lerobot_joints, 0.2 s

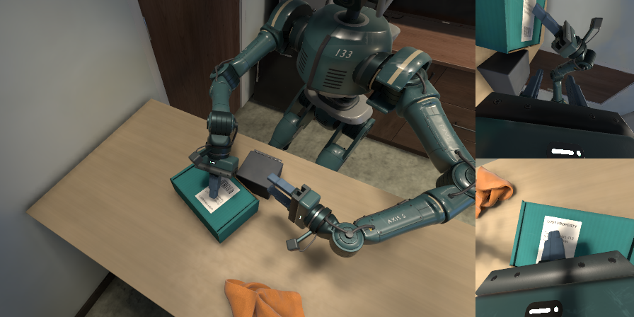R joints 72 1 -60 65 -130 77 29, 622 68 99, 43 30 -85, 44 -89 -9, 0. L joints 77 60 -88 83 -7 63 -8, 510 185 177, 6 -99 -10, 1 -10 100, 45. Torso joints 308. Base. Camera 780 377 734, -37 -46 -81, -77 64 -1
{"right_j1.pos": 72.0, "right_j2.pos": 1.5, "right_j3.pos": -60.1, "right_j4.pos": 64.9, "right_j5.pos": -130.0, "right_j6.pos": 76.6, "right_j7.pos": 28.7, "right_grip.pos": 0, "left_j1.pos": 77.5, "left_j2.pos": 60.3, "left_j3.pos": -87.8, "left_j4.pos": 82.9, "left_j5.pos": -6.7, "left_j6.pos": 63.0, "left_j7.pos": -7.6, "left_grip.pos": 41, "t1.pos": 308.4, "forward.pos": 0.0, "left.pos": 0.0, "turn_left.pos": 0.0}

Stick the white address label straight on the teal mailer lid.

{"right_j1.pos": 70.0, "right_j2.pos": 3.1, "right_j3.pos": -61.1, "right_j4.pos": 69.4, "right_j5.pos": -131.0, "right_j6.pos": 77.1, "right_j7.pos": 31.3, "right_grip.pos": 0, "left_j1.pos": 77.3, "left_j2.pos": 60.0, "left_j3.pos": -87.7, "left_j4.pos": 82.6, "left_j5.pos": -6.5, "left_j6.pos": 63.2, "left_j7.pos": -7.8, "left_grip.pos": 41, "t1.pos": 308.7, "forward.pos": 0.0, "left.pos": -0.1, "turn_left.pos": 0.0}
